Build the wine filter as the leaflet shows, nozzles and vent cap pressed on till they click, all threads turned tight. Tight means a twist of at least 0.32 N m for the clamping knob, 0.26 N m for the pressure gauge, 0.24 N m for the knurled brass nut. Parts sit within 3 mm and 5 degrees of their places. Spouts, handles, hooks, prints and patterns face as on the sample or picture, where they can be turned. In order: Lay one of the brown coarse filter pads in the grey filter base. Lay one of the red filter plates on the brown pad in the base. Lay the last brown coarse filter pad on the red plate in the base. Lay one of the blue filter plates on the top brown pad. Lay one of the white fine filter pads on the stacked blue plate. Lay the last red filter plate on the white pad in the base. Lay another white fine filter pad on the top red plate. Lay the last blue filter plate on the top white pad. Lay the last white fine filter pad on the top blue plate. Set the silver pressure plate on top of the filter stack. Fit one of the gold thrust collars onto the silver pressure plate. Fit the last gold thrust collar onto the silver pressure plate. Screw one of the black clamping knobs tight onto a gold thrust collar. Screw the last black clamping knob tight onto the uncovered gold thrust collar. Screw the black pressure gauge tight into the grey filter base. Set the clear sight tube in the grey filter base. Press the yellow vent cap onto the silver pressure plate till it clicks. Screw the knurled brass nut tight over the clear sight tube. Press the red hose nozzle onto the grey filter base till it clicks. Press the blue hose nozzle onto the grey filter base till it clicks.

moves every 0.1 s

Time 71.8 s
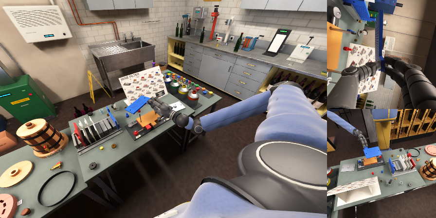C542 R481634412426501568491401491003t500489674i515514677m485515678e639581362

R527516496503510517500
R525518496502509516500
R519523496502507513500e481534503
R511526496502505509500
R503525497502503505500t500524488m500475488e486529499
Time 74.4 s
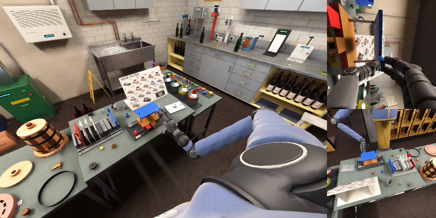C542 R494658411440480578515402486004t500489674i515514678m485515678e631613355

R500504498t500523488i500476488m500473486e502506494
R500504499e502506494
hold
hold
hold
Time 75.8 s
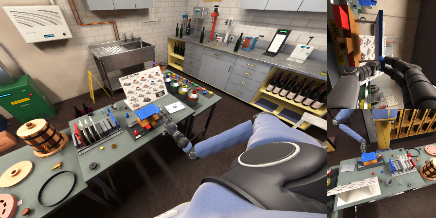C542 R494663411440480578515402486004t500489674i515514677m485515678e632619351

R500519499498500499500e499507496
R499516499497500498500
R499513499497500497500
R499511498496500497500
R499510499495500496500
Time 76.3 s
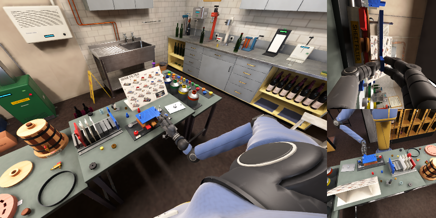C542 R494673411440486579511401491004t500488675i515513677m485515677e632621349

R499509499495500496500
R499508499495499496500t500518492i500483493m500480491
R499505499497499497500t500506498i500494498m500493498
Rt500499500i500501500m500501500
Rt500498500i500502500m500502500
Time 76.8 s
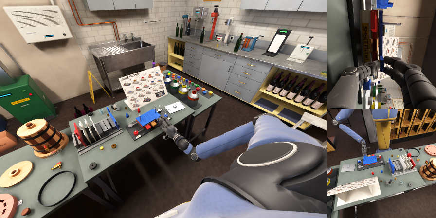C542 R494677411439495579505400498006t500486676i515514677m485516678e633619349

Ri500502500m500502500
Rt500500499
hold
Rm500499500
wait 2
R503498495
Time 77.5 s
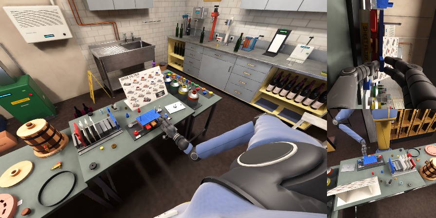C542 R494677411438495579505400498009t500484675i515516677m485516678e633618349

R505498491
R506498490
R507498489
R510497486t500502500
R511493483t500502500e509492497
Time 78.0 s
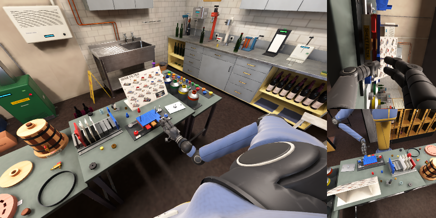C542 R499677405438495579505400498008t500486675i515516677m485516678e637617347

R502480485500499497500t500498500i500501500m500501500e510483502
R489468490500496494500t500498501i500499500m500499500
R473469492499493490500t500497501i500500501m500499500
R463476492499490486500m500499500
R459481492499489485500
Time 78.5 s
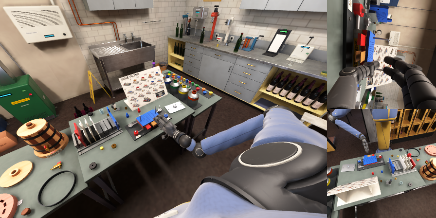C542 R487664400430508571487401499010t500483676i515516678m485516678e640606350

R459484492498489485500m500501501
R458485491498488484500e495475517
R457485491498488484500
R457486491498488484500
R458486491498488484500
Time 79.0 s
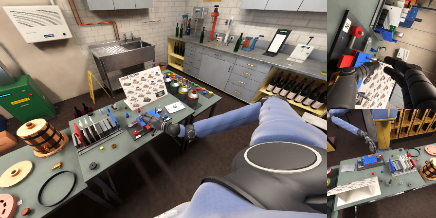C542 R463657395423531556460408497011t500483676i515516678m485517679e635597360

R458486491498488484500
R458486492498488484500e471477531
R459486493497489484500
R459487493497489483500
R458487493498489483500
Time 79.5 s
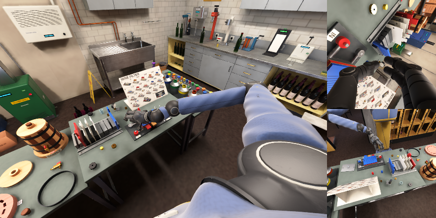C542 R440651391426555539437423489011t500483676i515516678m485517679e616588377

R458486493498489483500
R457486493498489483500e431469537
R457486492498489483500e426466533
R457485492498490483500e423468527
R457486492498490483500e421467521
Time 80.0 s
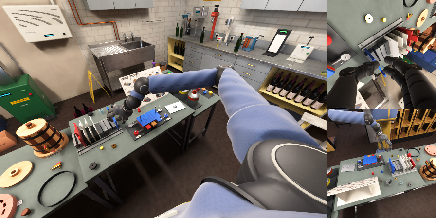C542 R418645387439576523421444476011t500483676i515516678m485517679e579573395

R456486492498490483500
R456486492498490483500
R456486491498490483500
R456487491499490484500
R457487491499490484500
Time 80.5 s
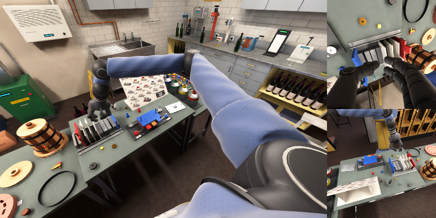C542 R395639383462592510414468461011t500483676i515516678m485517679e536557399

R458487491499490485500e422469487
R459488492499490485500e426458482
R461490493499491486500e426459476
R462492494500492487500e431472473
R465497495500492488500
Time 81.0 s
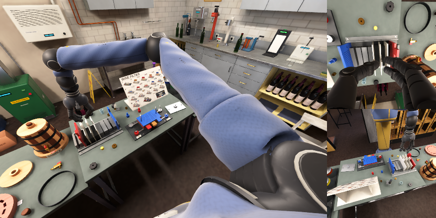C542 R374634380487599502417490446011t500483676i515516678m485517679e496537389

R467499496499493489500e437486467
R469509500499494491500e439481463
R470522505500495493500e443484461
R478527508501497496500e455493468
R487523508e475505483
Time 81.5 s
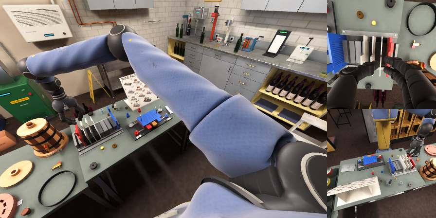C542 R360644382501600499421500438011t500483676i515516678m485517679e466529370

R496514506501500500500e490510494
R501505502e496506498
hold
hold
hold
